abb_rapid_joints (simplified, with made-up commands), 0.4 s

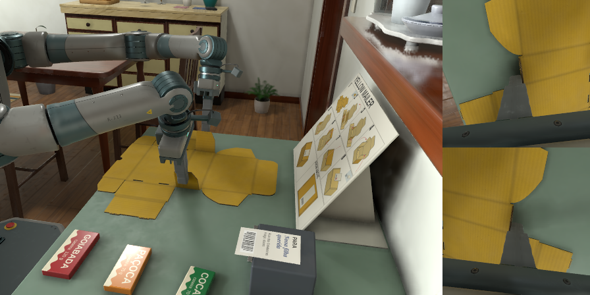R joints 91 25 -80 59 100 -89 36, 771 -150 49, 0 31 -95, -1 -95 -31, 0. L joints 92 21 -82 57 101 -88 36, 774 115 50, -1 -30 -95, -1 -95 30, 0. Torso joints 496. Base. Camera 975 -923 541, -13 88 -45, 99 16 4
T_ROB_R: MoveAbsJ [91.0,24.7,-79.5,59.3,99.7,-89.2,35.8], v10, fine, tool0;
T_ROB_R: g_MoveTo 0.0;
T_ROB_L: MoveAbsJ [92.3,20.8,-81.9,56.7,101.1,-88.3,36.0], v10, fine, tool0;
T_ROB_L: g_MoveTo 0.0;
Set_torso [495.8];
Set_base [0.0,0.0,0.0];

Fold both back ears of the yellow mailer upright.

T_ROB_R: MoveAbsJ [89.0,20.1,-80.5,58.9,99.8,-84.6,39.0], v200, fine, tool0;
T_ROB_R: g_MoveTo 0.3;
T_ROB_L: MoveAbsJ [90.3,16.3,-82.9,56.4,101.2,-83.3,39.3], v200, fine, tool0;
Set_base [0.1,0.0,0.0];
